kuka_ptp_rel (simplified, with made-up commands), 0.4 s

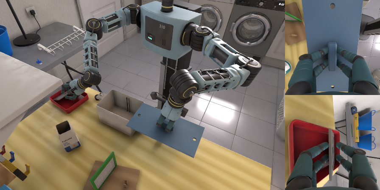R joints 88 14 -116 70 -132 90 -41, 628 -214 75, 46 -66 -59, 8 -63 77, 16, tips 19 -17 131, 19 16 131, -19 16 131, -19 -16 131. L joints 82 72 -71 94 97 -96 38, 480 371 196, 5 -17 -98, -97 -26 0, 14, tips 19 14 130, 19 -15 131, -19 -15 131, -19 15 130. Torso joints 765. Base. Camera 840 606 756, -51 -51 -69, -71 71 -1

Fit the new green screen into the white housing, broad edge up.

R: PTP_REL {A1 2.51, A2 -4.38, A3 2.52, A4 -0.49, A5 2.66, A6 4.80, A7 -0.81}
R: GRIP(16.4)
L: PTP_REL {A1 0.07, A2 -0.08, A3 0.03, A4 0.05, A5 -0.03, A6 -0.09, A7 0.14}
L: GRIP(0.0)
